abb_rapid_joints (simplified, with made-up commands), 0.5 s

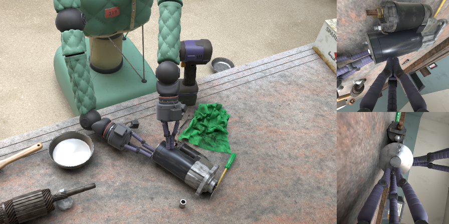R joints 25 93 26 16 103 55 -106, 781 -169 491, 83 56 -9, -34 62 71, 15. L joints -15 98 -2 31 -36 24 4, 815 -118 546, 57 -19 -80, 51 84 16, 2. Torso joints 20. Camera 1490 -629 1648, -54 39 -74, 48 87 11
T_ROB_R: MoveAbsJ [25.2,92.9,25.6,16.2,103.1,55.1,-105.8], v10, fine, tool0;
T_ROB_R: g_MoveTo 14.8;
T_ROB_L: MoveAbsJ [-15.0,98.3,-2.2,30.9,-36.0,24.1,3.9], v10, fine, tool0;
T_ROB_L: g_MoveTo 1.9;
Set_torso [20.3];

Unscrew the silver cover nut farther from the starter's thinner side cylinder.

T_ROB_R: MoveAbsJ [25.3,92.8,19.2,26.7,106.1,55.9,-67.0], v100, fine, tool0;
T_ROB_L: MoveAbsJ [-14.9,99.7,-2.7,29.9,-35.6,24.4,3.4], v20, fine, tool0;
T_ROB_L: g_MoveTo 0.0;
